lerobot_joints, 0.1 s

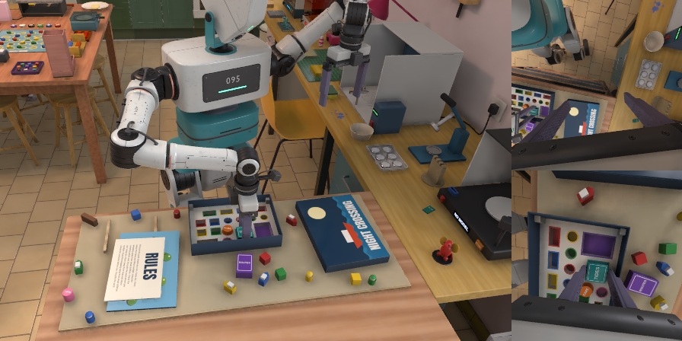R joints 87 32 -97 99 -94 82 -2, 458 -122 40, 0 0 -100, 93 -36 0, 49. L joints -12 129 41 112 134 -95 42, 337 284 336, 0 0 -100, 0 100 0, 128. Torso joints 352. Base. Camera 1193 -567 931, -67 43 -61, 51 86 5
{"right_j1.pos": 87.5, "right_j2.pos": 31.8, "right_j3.pos": -97.1, "right_j4.pos": 98.5, "right_j5.pos": -93.6, "right_j6.pos": 82.0, "right_j7.pos": -2.0, "right_grip.pos": 38, "left_j1.pos": -11.9, "left_j2.pos": 129.0, "left_j3.pos": 40.8, "left_j4.pos": 111.9, "left_j5.pos": 134.5, "left_j6.pos": -95.0, "left_j7.pos": 42.3, "left_grip.pos": 100, "t1.pos": 352.1, "forward.pos": 0.0, "left.pos": 0.0, "turn_left.pos": 0.0}

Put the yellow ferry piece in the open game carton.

{"right_j1.pos": 87.8, "right_j2.pos": 31.8, "right_j3.pos": -96.9, "right_j4.pos": 98.7, "right_j5.pos": -93.2, "right_j6.pos": 82.4, "right_j7.pos": -1.9, "right_grip.pos": 46, "left_j1.pos": -11.9, "left_j2.pos": 129.0, "left_j3.pos": 40.7, "left_j4.pos": 111.9, "left_j5.pos": 134.5, "left_j6.pos": -95.0, "left_j7.pos": 42.3, "left_grip.pos": 100, "t1.pos": 352.1, "forward.pos": 0.0, "left.pos": 0.0, "turn_left.pos": 0.0}
